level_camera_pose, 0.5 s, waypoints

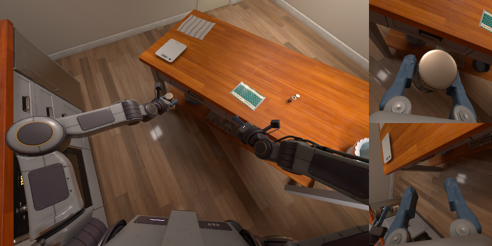R 236 490 193, -10 64 76, 71 58 -40, 40. L -72 530 332, 40 60 70, 87 0 -49, 41. Base. Camera 727, 0 93 36, 100 0 0
R559623298490564576571558460040 L482633333540560570587500451041 B500500500

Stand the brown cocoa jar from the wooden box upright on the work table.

R559623298490565576571558460040 L482633333539560570588500452031 B564363337
